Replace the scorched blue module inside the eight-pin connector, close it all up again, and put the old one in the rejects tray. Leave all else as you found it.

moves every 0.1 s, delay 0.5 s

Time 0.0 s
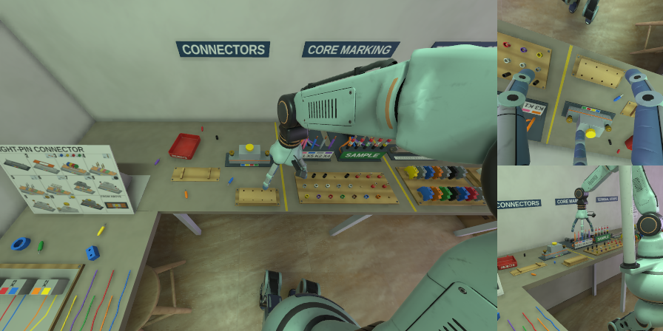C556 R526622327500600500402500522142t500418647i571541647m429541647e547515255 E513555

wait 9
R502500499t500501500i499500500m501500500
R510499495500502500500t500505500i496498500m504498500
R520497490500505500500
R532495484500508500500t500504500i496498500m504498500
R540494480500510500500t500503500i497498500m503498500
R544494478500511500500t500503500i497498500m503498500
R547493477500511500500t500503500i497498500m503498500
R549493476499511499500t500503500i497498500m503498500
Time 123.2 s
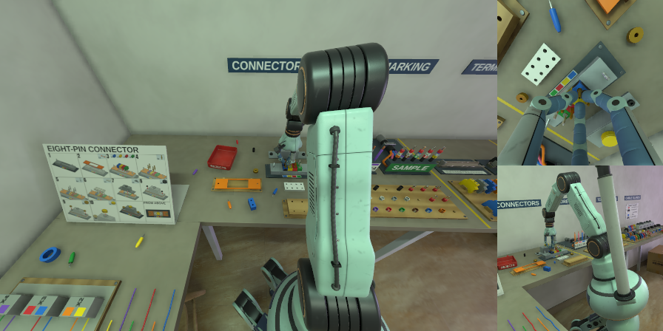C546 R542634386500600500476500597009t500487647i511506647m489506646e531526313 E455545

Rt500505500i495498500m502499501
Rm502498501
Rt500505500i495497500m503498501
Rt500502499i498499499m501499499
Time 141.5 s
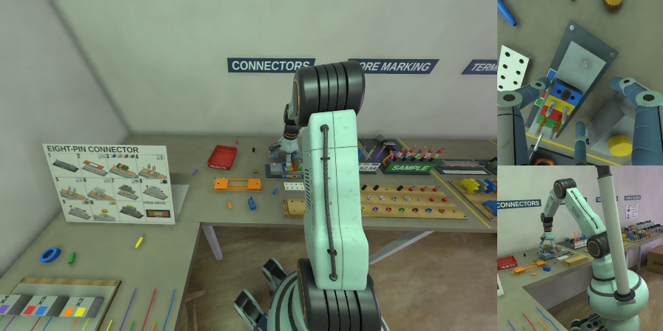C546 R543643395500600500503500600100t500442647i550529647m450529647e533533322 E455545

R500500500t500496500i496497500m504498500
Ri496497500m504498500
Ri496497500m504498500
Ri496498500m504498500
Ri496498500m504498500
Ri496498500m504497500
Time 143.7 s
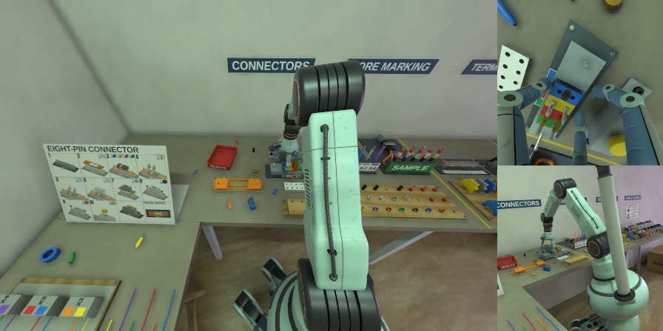C546 R543643395500600500503500600062t500444647i525514647m473516647e533533322 E455545

Ri495497500m505497500
Ri495497500m505497500
Ri495497500m505497500
Ri494497500m505497500
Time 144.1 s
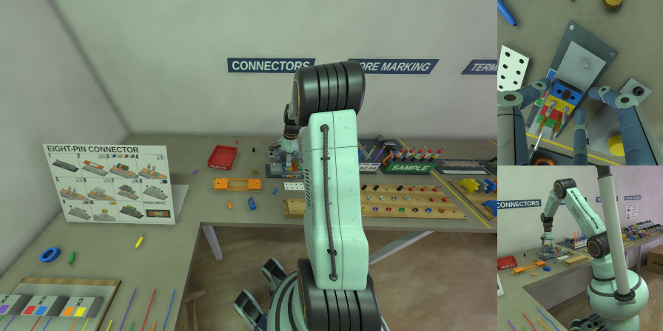C546 R543643395500600500503500600054t500444647i520511647m478513647e533533322 E455545

Ri494497500m505497500
Ri494497500m505497500
Ri494496499m505497500
Ri499499499m505497500
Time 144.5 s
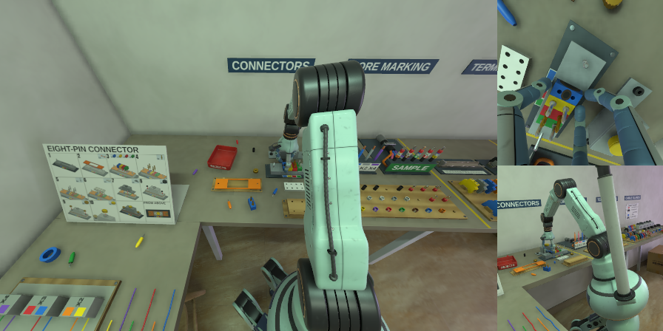C546 R543643395500600500503500600044t500444647i513507647m484509647e533533322 E455545

Rm506497500
Rt500505499i493495496m505497496
Rt500515498i482489488m516491488
Rt500527496i471483477m526485477
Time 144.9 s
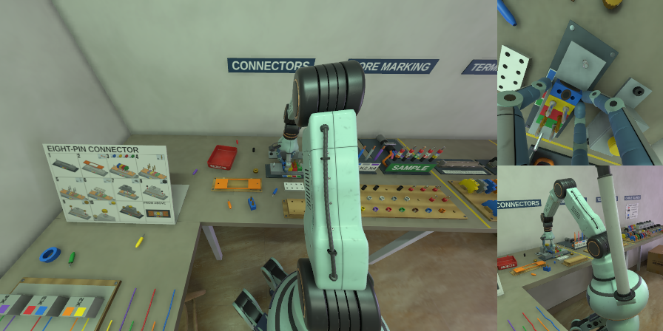C546 R543643395500600500503500600035t500444647i508505648m490506647e533533322 E455545

Rt500532493i465480466m532481468
Ri466480467m532482469
Rt500533492i465479466m534481468
Rm534481469
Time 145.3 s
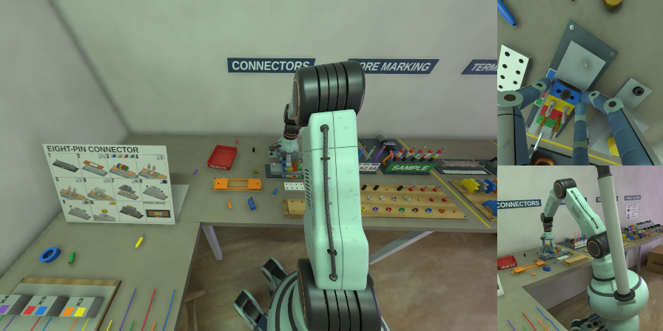C546 R543643395500600500503500600030t500446647i506504647m494504647e533533322 E455545

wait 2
R500496500m534481468
R500493500
R500491500
R501489499
R501489499
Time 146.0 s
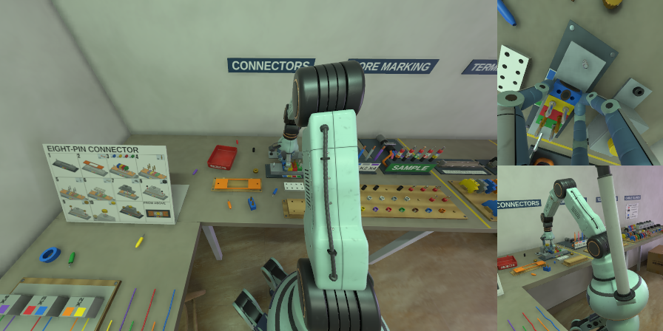C546 R543643395500600500502500600025t500449646i504503647m494503646e533533322 E455545

R500492500
hold
R500499500
hold
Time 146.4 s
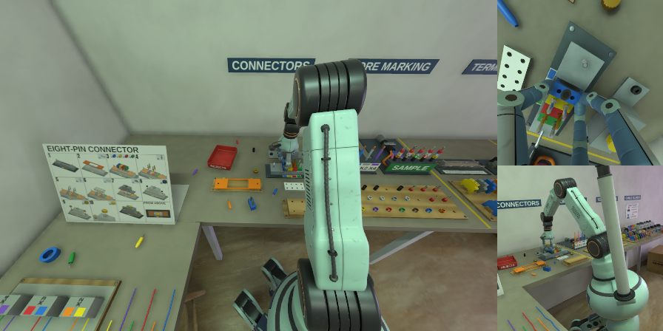C546 R543641395500600501503499600025t500449646i504503647m494503646e533533321 E455545

hold
R500490500
R497480501
R485477506500499500500
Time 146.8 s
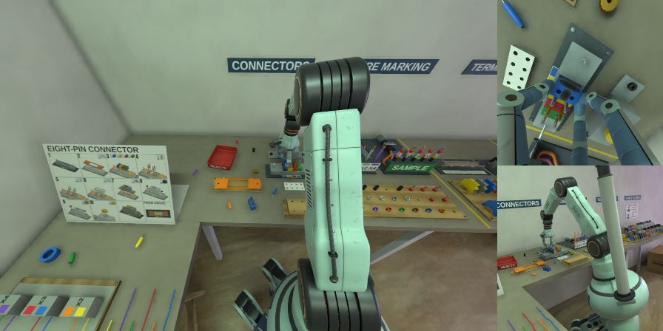C546 R543638395500600500503500600025t500449646i504503647m494503646e533532320 E455545

R470481512
R458489518
R451497521
R448500522500499501500
R449501522
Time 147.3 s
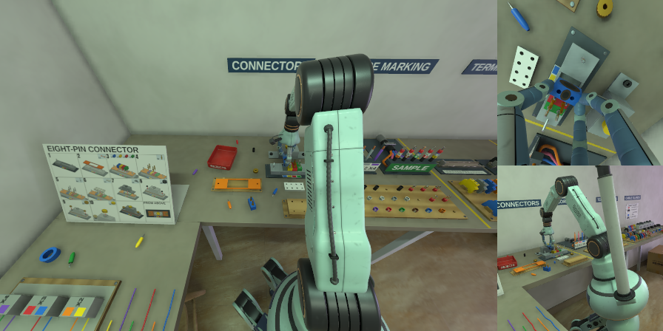C546 R541632395500600500503500600025t500449646i504503647m494503646e532530319 E455545

R454505520500499501500
R461511516
R475521510
R489528505
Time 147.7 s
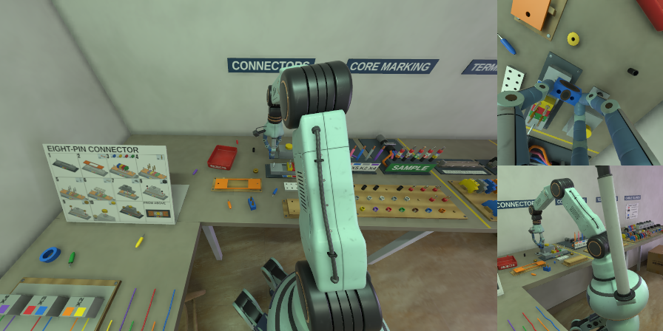C546 R523628403500600500502500600025t500449646i504503647m494503646e527533321 E455545

R497530501
R499528500
R500521500
R500513500
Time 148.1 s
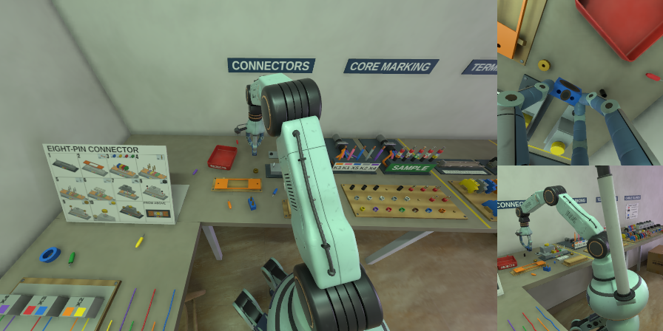C546 R504631411499600499500501600025t500449646i504503647m494503646e520542329 E455545

R500509500
R501508499t500525495i472483476m527485477
R501505500t500509500i489494494m510494494
Rt500499500i501500500m499500500
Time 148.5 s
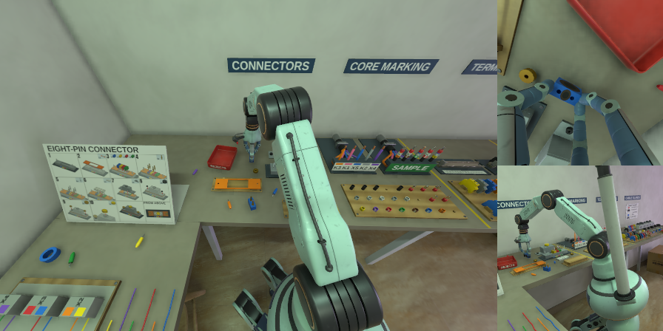C546 R502644411499600499500501600025t500449646i504503647m494503646e518548333 E455545

Rt500497500i503501500m498502500
R500501500t500496499i504502499m496502499
Rt500485499i523513499m477513499
Rt500473499i541523500m460524500
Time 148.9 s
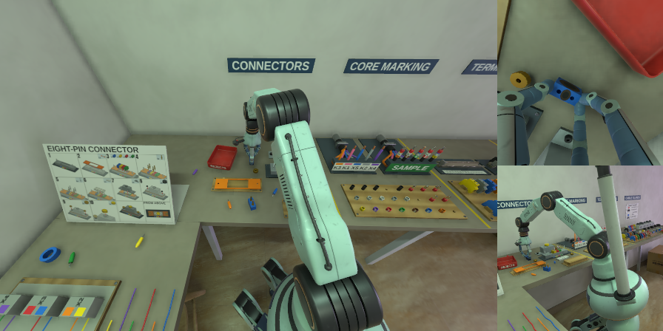C546 R503648411499600500500500600026t500449646i504503647m494503647e518549334 E455545

Rt500478500i540523500m462522500
Rt500493500i527515499
Rt500506501
Rt500510501
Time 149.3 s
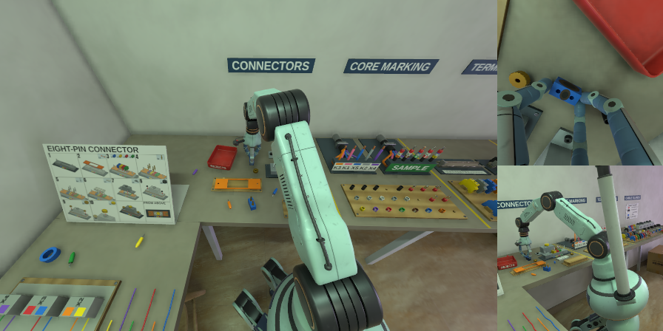C546 R503648411499600500500500600034t500444646i507505647m491505646e518549334 E455545

Rt500509500m499501500
Rt500509500
Rt500509500
Rt500509500
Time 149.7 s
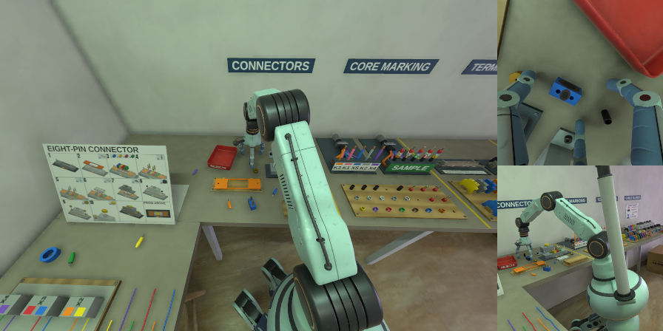C546 R503648411499600500500500600109t500424646i549528647m451528647e518549334 E455545

R500498500
R500490500
R500480500
R500469499500499500500
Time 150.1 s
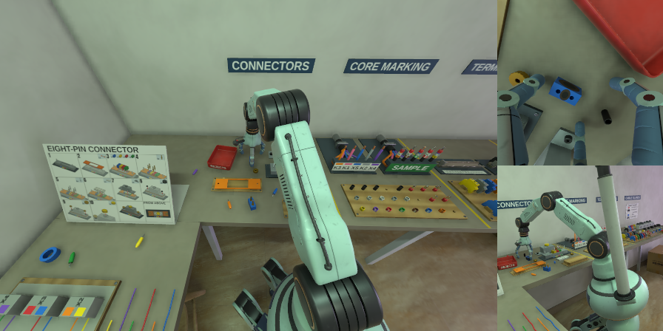C546 R503648411499600500500500600104t500436647i550529647m450529646e518549334 E455545

R500462497500498501500t500504500i495497500m505497500
R499465484499495504500t500510500i490494500m511494500
R499473469498490508500i490494500
R500485456497486511500t500508500i490494500m510494500
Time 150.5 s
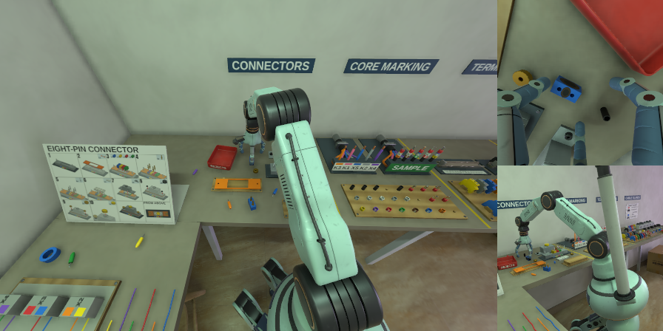C546 R503644411499600500500500600100t500442647i550529647m450529647e518548333 E455545

R500495449497483513500t500506500i496498500m504498500
R499500447498482515500i496498500m504498500
R499501445499482515500t500505500
R499501445500482515500i495497499m505497499
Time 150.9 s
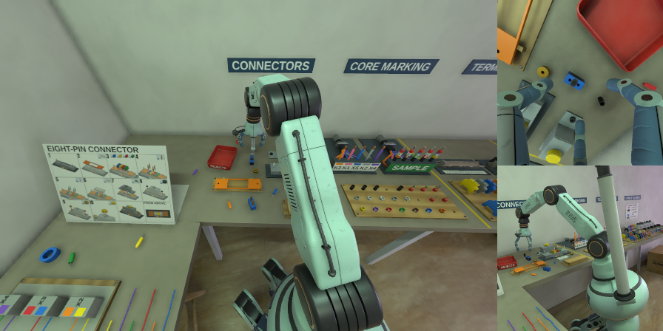C546 R502631406494600499494501600086t500448647i544525647m456525647e519542328 E455545

R499501446501482516500t500512498i484491496m516491496
R499501446501483516500t500505499i493496499m507496499
R499501445502483516500t500499500i503502501m496502501
R499501446503484516500m491505502
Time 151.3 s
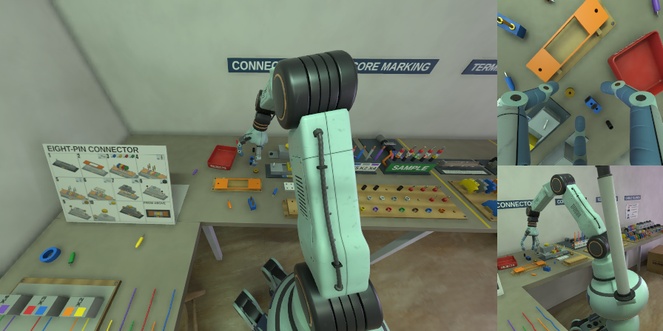C546 R501628381474596492466498594070t500456647i537521647m463521647e524526311 E455545

R499503449504485516500
R499511461503488513500
R499520474502492508500
R500524488
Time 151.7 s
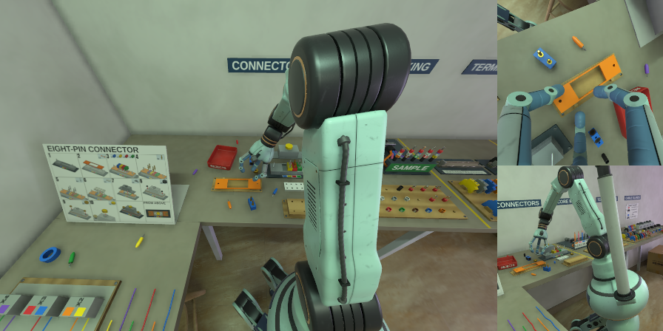C546 R500628361457589487447487584050t500464645i527516645m473516645e526520301 E455545

R500522496499499501500
R500513500
hold
hold
